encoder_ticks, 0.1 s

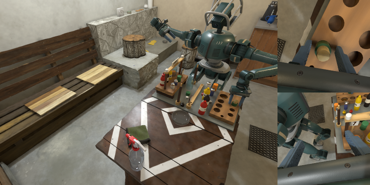R joints 131 76 -105 101 -20 96 -66, 325 -257 340, -25 79 -57, 95 30 0, 92. L joints 115 79 -121 118 -99 77 -115, 408 382 60, 18 9 -98, 44 -90 0, 54. Torso joints 242. Base. Camera 1406 485 784, -52 -58 -63, -73 68 -3
3537,2917,855,3198,1817,3139,1293,92,3355,2946,673,3389,919,2929,743,54,242,0,0,2048

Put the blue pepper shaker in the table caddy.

3537,2918,855,3199,1817,3139,1293,92,3375,2950,693,3394,941,2962,733,54,242,0,0,2048
